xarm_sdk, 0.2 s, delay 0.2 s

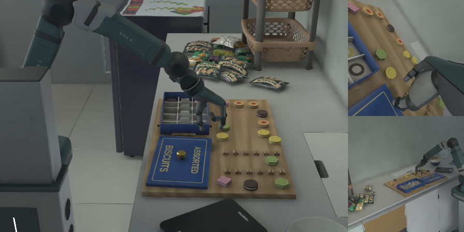R 123 -548 84, -10 0 -99, 23 -97 -2, 28, tips 15 17 125, 15 77 125, 6 44 74. Base. Camera -1228 -470 783, 90 3 -44, 2 -100 -1
arm.set_servo_cartesian([123.4, -547.8, 84.5, -178.7, 5.6, 13.3])
arm.set_gripper_position(249)
arm.move_thumb(15.4, 17.1, 124.7)
arm.move_index(15.3, 77.0, 125.3)
arm.move_middle(6.0, 43.6, 74.3)
base.move(0.0, 0.0, 0.0)

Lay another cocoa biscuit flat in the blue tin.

arm.set_servo_cartesian([24.3, -588.6, 82.9, -179.3, 8.0, 6.6])
arm.move_thumb(15.6, 17.1, 124.8)
arm.move_middle(6.0, 43.6, 74.5)
base.move(-0.1, 0.0, 0.0)
